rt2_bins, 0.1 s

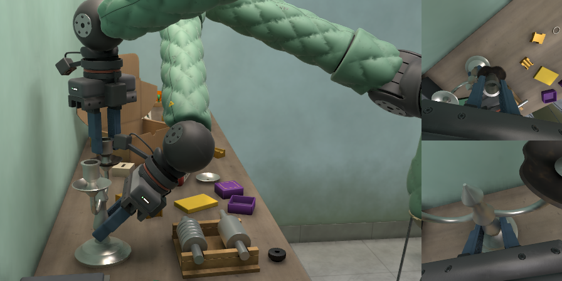R 810 -258 51, 65 -30 -70, -42 -91 1, 30. L 780 -310 184, 0 0 -100, -95 -31 0, 26. Base. Camera 1060 518 436, -50 -82 -27, -86 51 2

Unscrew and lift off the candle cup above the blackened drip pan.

0 128 128 128 128 128 128 199 128 128 128 128 128 129 204 128 128 128
